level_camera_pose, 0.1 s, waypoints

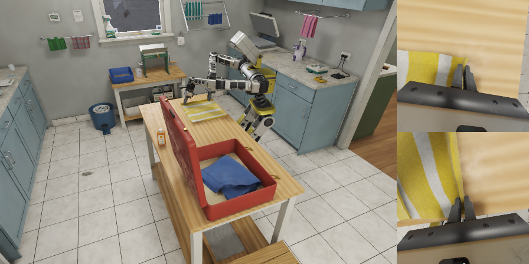R 86 952 1940, -15 98 -11, -38 5 93, 9. L -125 950 1857, -36 92 -13, -21 6 98, 5. Base. Camera 1818, 0 56 83, 100 1 0
R522738735485598489462505593009 L469738714464592487479506598005 B500500500

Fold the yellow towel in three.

R522739735486598489462505593009 L469739714464593487479505598004
